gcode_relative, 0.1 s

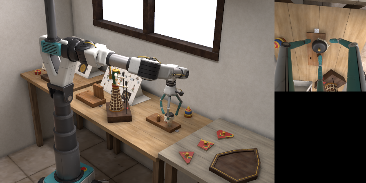R 362 -555 107, -1 0 -100, -76 66 0, 78, tips 0 -45 200, 39 23 199, -40 22 200. Base. Camera -1298 -1364 1104, 77 48 -42, 53 -85 0

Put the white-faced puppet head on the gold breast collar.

G91 G1 X0.2 Y0.0 Z-1.0 A0.0 B0.0 C0.0 S78.0
